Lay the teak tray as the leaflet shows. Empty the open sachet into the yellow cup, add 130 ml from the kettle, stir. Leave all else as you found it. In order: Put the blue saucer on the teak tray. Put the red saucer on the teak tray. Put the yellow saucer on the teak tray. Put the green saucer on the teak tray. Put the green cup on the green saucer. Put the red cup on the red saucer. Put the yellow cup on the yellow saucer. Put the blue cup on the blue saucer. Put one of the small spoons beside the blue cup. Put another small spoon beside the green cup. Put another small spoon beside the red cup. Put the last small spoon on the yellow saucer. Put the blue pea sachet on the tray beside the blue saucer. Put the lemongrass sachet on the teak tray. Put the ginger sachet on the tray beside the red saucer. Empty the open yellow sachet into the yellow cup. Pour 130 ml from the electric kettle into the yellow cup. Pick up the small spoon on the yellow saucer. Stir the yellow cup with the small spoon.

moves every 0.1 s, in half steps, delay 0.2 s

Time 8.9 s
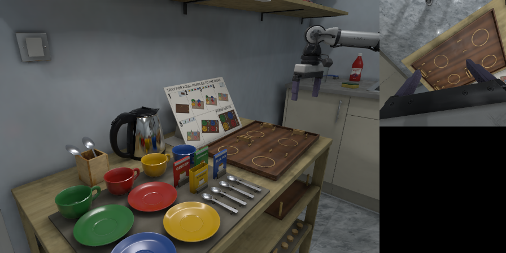C519 R614555488500600500412500453110e696508453

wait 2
R500502500e502496501
Re503490502
Re502484504
Re504482505
Re504480505
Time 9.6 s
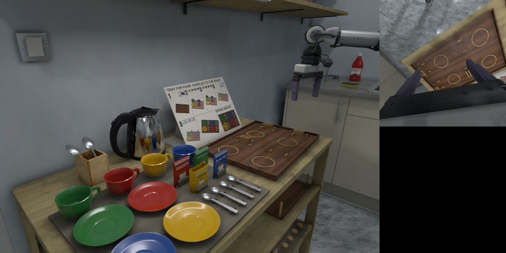C519 R614555488500600500412500453110e696507453

Re502478504
R500500500e503480502
Re503482502
R500498500e503486502
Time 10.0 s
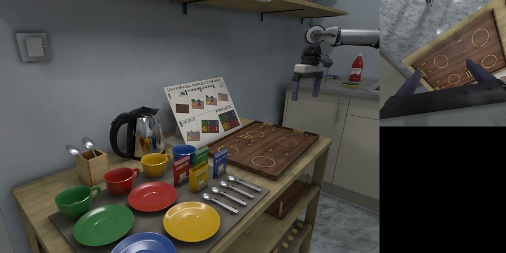C519 R614555488500600500412500453110e697503454

hold
hold
hold
hold
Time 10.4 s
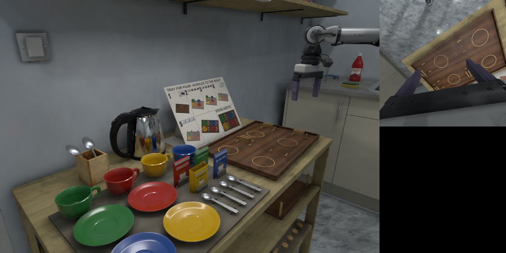C519 R614555488500600500412500453110e698500454

hold
R484500488499506502500
R465500473497512505500
R442500452498518508500
R427500439497524512460
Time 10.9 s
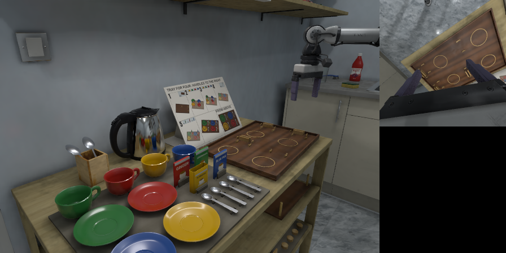C519 R612555486499600499410499455110e697500454

R415500427497526512460
R411500422496528514460
R411500418497528512500
R413498419499526513460
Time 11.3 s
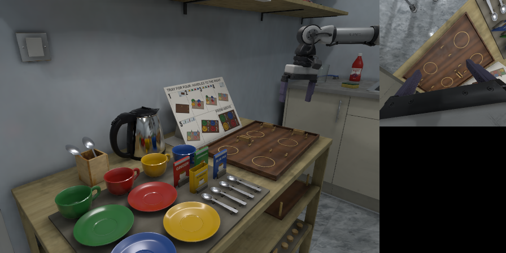C519 R597555474491600499405491471110e692499458

R413498419499526513460e441470521
R413498419499526513460e434486529
R413500419499526513460e423506536
R411500418501524514467e415500534
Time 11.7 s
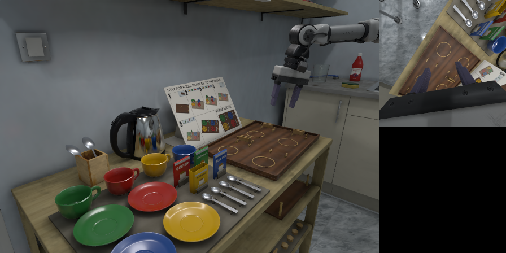C519 R579555457482598500402483490054e681495463

R414500417501524514500e406500531
R416498418501524514500e396502527
R417498417501526514500e387498519
R418498418501526514500e377502512
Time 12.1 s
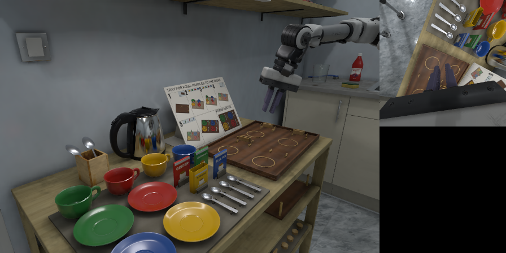C519 R561554440474596505404474506014e663494470

R420498414502526513500e371498503
R421498412502526513500e364504495
R424498412504526514500e358506482
R425498410504524514500e359504468
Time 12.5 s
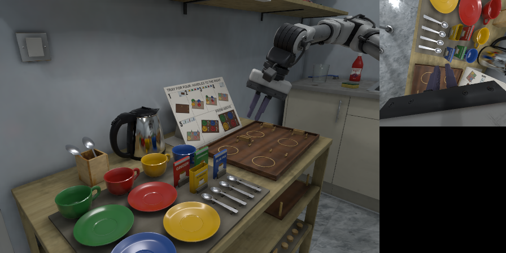C519 R545554423467594511409465523014e639494472

R427498411505524512500e358512458
R428496409505526512500e359508443
R432498407505526512500
R434496406505526512500
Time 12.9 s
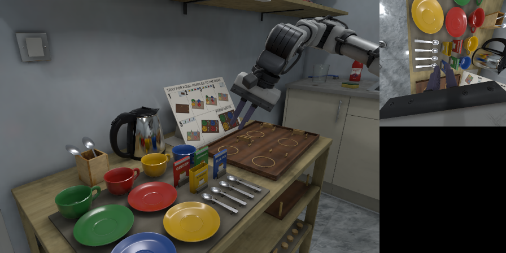C519 R530554405462590520417457537014e610495467

R437498405507524511500
R438498404507524511500
R438498404507524511500
R441496403507526511500
